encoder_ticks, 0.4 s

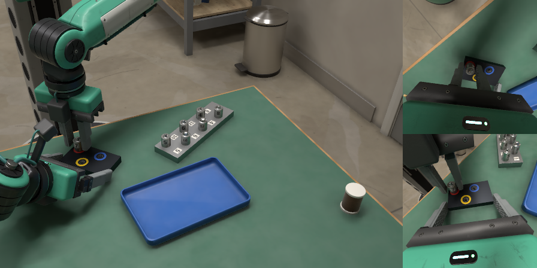R joints 78 31 -101 50 -31 90 -113, 659 -188 17, -46 73 -51, 85 53 0, 100. L joints 87 -9 -99 62 -89 81 -162, 606 -169 36, 0 0 -100, 80 60 0, 27. Torso joints 620. Camera 1287 -364 594, -64 46 -62, 57 82 2
2933,2399,903,2621,1701,3067,759,100,3036,1948,920,2751,1036,2970,200,27,620

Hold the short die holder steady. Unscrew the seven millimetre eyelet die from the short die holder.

2932,2398,904,2618,1702,3069,758,90,3036,1946,920,2747,1037,2971,235,0,620
